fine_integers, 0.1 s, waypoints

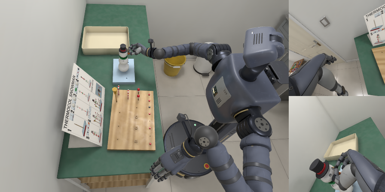R 557 -463 198, 94 5 -34, 2 -99 -10, 1, tips 18 35 106, 19 57 108, 7 44 65, -10 42 57, -22 41 52. L 462 315 349, 0 0 -100, -92 -38 0, 96, tips 15 12 123, 21 -106 124, 4 -106 125, -13 -107 122, -28 -104 102. Base. Camera 619 469 1090, -12 -53 -84, -99 11 7
55712,-46257,19808,-25015,605,-17418,94,1812,3461,10551,1907,5690,10777,650,4421,6468,-1002,4230,5748,-2161,4094,5244,46208,31544,34934,26069,-17464,9,9600,1509,1199,12309,2108,-10566,12423,399,-10621,12530,-1252,-10689,12155,-2813,-10439,10220,0,0,0

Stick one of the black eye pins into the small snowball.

55885,-46214,19782,-24974,431,-17375,0,1785,3607,10451,1965,5278,10582,645,4372,6555,-1028,4168,5773,-2118,4043,5310,46172,31553,34943,26067,-17463,10,9600,1509,1197,12310,2108,-10566,12423,399,-10620,12530,-1252,-10689,12155,-2813,-10439,10221,-35,-1,-1
